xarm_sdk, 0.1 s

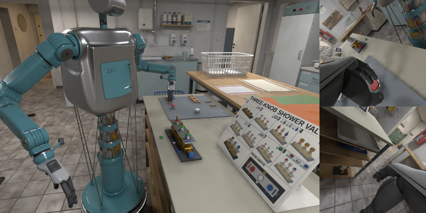R 331 -461 798, 0 0 -100, 100 0 0, 96, tips 15 -12 123, 21 106 124, 4 106 125. L 163 464 872, 0 0 -100, -59 81 1, 31, tips 15 -24 124, 24 -71 125, 6 -71 125. Base. Camera 915 -680 1337, -56 75 -36, 80 60 1
right.set_servo_cartesian([330.7, -460.7, 798.1, -180.0, 0.1, 90.0])
right.set_gripper_position(850)
right.move_thumb(15.0, -12.0, 123.1)
right.move_index(21.2, 105.6, 124.3)
right.move_middle(4.0, 106.3, 125.3)
left.set_servo_cartesian([162.5, 464.5, 872.1, 179.7, 0.0, -144.0])
left.set_gripper_position(277)
left.move_thumb(15.2, -24.4, 123.8)
left.move_index(23.7, -70.7, 124.9)
left.move_middle(6.5, -70.7, 124.8)
base.move(0.0, 0.0, 0.0)

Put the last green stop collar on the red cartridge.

left.set_servo_cartesian([189.2, 415.2, 871.5, 180.1, -0.1, -145.3])
left.set_gripper_position(301)
left.move_thumb(15.3, -22.3, 124.1)
left.move_index(23.6, -71.6, 125.1)
left.move_middle(6.5, -71.9, 125.1)
base.move(-0.1, 0.0, 0.0)
